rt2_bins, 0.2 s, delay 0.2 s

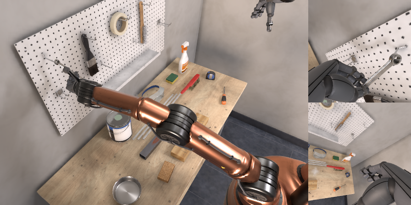R 426 55 829, 0 0 -100, 100 0 0, 81, tips 13 -10 103, 18 89 104, 3 90 105, -11 90 102. L 523 730 630, 100 -6 1, -5 -69 72, 0, tips 12 -35 104, 19 -47 104, 4 -47 105, -8 -37 47. Camera -223 548 1190, 68 -12 -72, -19 -98 -1

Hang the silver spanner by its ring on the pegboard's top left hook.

0 128 128 128 128 128 128 0 128 128 128 128 128 128 128 128 128 128 128 128 131 134 122 149 121 127 255 128 128 128 128 128 128 128 128 128 128 128 128
